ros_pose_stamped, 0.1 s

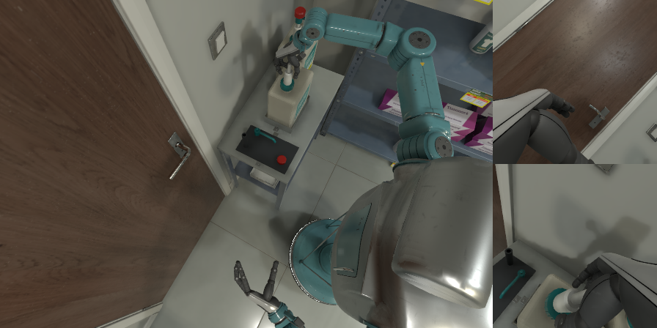R 491 -513 329, -23 16 -96, 93 -24 -26, 32, tips 15 15 124, 15 79 125, 6 45 79. L 377 160 261, 35 -93 7, -92 -36 -12, 96, tips 15 12 123, 21 -106 124, 4 -106 125. Base. Camera 362 143 1131, 18 -31 -93, -94 -35 -6
right_pose: {position: {x: 0.4906, y: -0.5133, z: 0.3294}, orientation: {x: -0.786, y: -0.602, z: 0.042, w: 0.135}}
right_gripper: {position: 0.0323}
right_thumb: {thumb_x: 0.0150, thumb_y: 0.0145, thumb_z: 0.1239}
right_index: {index_x: 0.0154, index_y: 0.0792, index_z: 0.1249}
right_middle: {middle_x: 0.0063, middle_y: 0.0445, middle_z: 0.0791}
left_pose: {position: {x: 0.3767, y: 0.1605, z: 0.2613}, orientation: {x: 0.536, y: -0.421, z: 0.627, w: 0.377}}
left_gripper: {position: 0.0960}
left_thumb: {thumb_x: 0.0152, thumb_y: 0.0119, thumb_z: 0.1231}
left_index: {index_x: 0.0212, index_y: -0.1056, index_z: 0.1243}
left_middle: {middle_x: 0.0041, middle_y: -0.1062, middle_z: 0.1253}
base: {forward: 0.0000, left: 0.0000, turn_left: 0.000}

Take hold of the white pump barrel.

right_pose: {position: {x: 0.4910, y: -0.5123, z: 0.3290}, orientation: {x: -0.611, y: -0.775, z: 0.095, w: 0.133}}
right_gripper: {position: 0.0319}
right_thumb: {thumb_x: 0.0145, thumb_y: 0.0147, thumb_z: 0.1239}
right_index: {index_x: 0.0154, index_y: 0.0789, index_z: 0.1249}
right_middle: {middle_x: 0.0063, middle_y: 0.0441, middle_z: 0.0746}
left_pose: {position: {x: 0.3769, y: 0.1605, z: 0.2611}, orientation: {x: 0.536, y: -0.421, z: 0.627, w: 0.377}}
